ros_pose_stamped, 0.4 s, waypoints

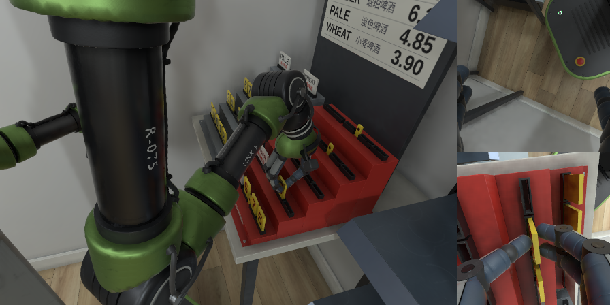R 367 -257 112, -10 8 -99, -73 67 13, 5, tips 0 -11 144, 12 11 146, -12 12 146. L 240 164 -27, 14 -44 -89, -83 43 -35, 126, tips 0 75 145, 12 -74 147, -12 -74 147. Base. Camera -69 -391 549, 65 43 -62, 55 -83 1
right_pose: {position: {x: 0.3667, y: -0.2574, z: 0.1118}, orientation: {x: 0.402, y: -0.913, z: -0.058, w: 0.030}}
right_gripper: {position: 0.0054}
right_thumb: {thumb_x: 0.0000, thumb_y: -0.0110, thumb_z: 0.1439}
right_index: {index_x: 0.0115, index_y: 0.0111, index_z: 0.1460}
right_middle: {middle_x: -0.0115, middle_y: 0.0119, middle_z: 0.1456}
left_pose: {position: {x: 0.2403, y: 0.1642, z: -0.0274}, orientation: {x: 0.480, y: -0.845, z: 0.232, w: 0.049}}
left_gripper: {position: 0.1261}
left_thumb: {thumb_x: 0.0000, thumb_y: 0.0752, thumb_z: 0.1454}
left_index: {index_x: 0.0115, index_y: -0.0741, index_z: 0.1465}
left_middle: {middle_x: -0.0115, middle_y: -0.0741, middle_z: 0.1465}
base: {forward: 0.0000, left: 0.0000, turn_left: 0.000}

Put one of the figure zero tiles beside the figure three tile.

right_pose: {position: {x: 0.3828, y: -0.2319, z: 0.1568}, orientation: {x: 0.402, y: -0.913, z: -0.054, w: 0.032}}
right_gripper: {position: 0.0140}
right_thumb: {thumb_x: 0.0000, thumb_y: -0.0165, thumb_z: 0.1450}
right_index: {index_x: 0.0115, index_y: 0.0154, index_z: 0.1470}
right_middle: {middle_x: -0.0115, middle_y: 0.0150, middle_z: 0.1466}
left_pose: {position: {x: 0.2402, y: 0.1641, z: -0.0274}, orientation: {x: 0.480, y: -0.845, z: 0.232, w: 0.049}}
